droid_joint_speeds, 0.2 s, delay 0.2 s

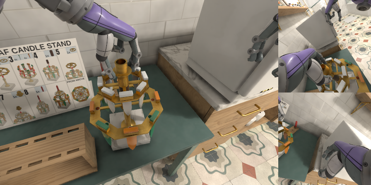R joints 101 52 -23 124 76 -112 38, 460 -221 1074, 0 0 -100, 97 25 0, 41, tips 15 19 124, 23 75 125, 7 75 126, -10 40 66. L joints 143 56 -84 126 96 -69 28, 437 91 1041, -1 1 -100, -69 73 1, 39, tips 21 -20 124, 23 -75 125, 5 -73 125, -10 -43 56. Torso joints 334. Base. Camera 192 12 1216, 70 10 -71, 14 -99 0

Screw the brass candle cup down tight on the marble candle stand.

[0.00, 0.00, 0.00, 0.00, 0.00, 0.00, 0.00, 0.57, 0.000, 0.000, 0.000, 0.000, 0.000, 0.000, 0.000, 0.000, 0.000, 0.000, 0.000, 0.000, 0.00, 0.00, 0.00, 0.00, 0.00, 0.00, 0.00, 0.79, -0.005, 0.115, 0.053, 0.009, -0.063, 0.022, 0.007, -0.050, 0.024, 0.000, 0.000, 0.000, 0.000, 0.000, 0.000, 0.00]
